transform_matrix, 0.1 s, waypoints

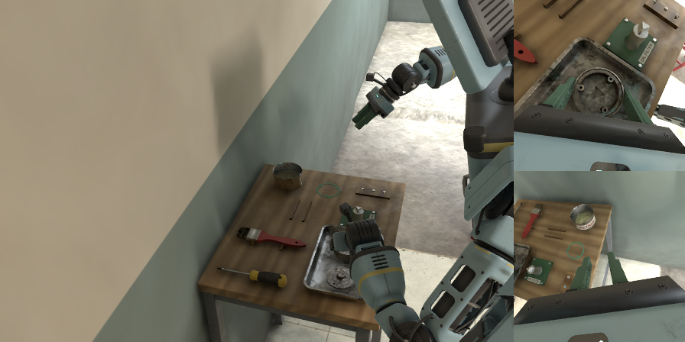R 435 -366 182, 65 29 -70, 41 -91 0, 31. L 378 56 27, 25 -59 -77, -92 -39 0, 84. Base. Camera 209 1133 1053, 30 -76 -57, -94 -33 -7
right matrix: 0.642 0.411 0.647 0.435 0.288 -0.912 0.293 -0.366 0.711 -0.002 -0.704 0.182; gripper: 0.031
left matrix: 0.306 -0.919 0.249 0.378 -0.706 -0.394 -0.589 0.056 0.639 0.004 -0.769 0.027; gripper: 0.084
base: 0.000 0.000 0.000

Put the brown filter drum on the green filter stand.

right matrix: 0.644 0.403 0.650 0.435 0.279 -0.915 0.291 -0.365 0.713 -0.006 -0.702 0.182
left matrix: 0.307 -0.919 0.249 0.379 -0.704 -0.395 -0.590 0.056 0.640 0.006 -0.768 0.027; gripper: 0.074
base: 0.001 -0.001 0.000
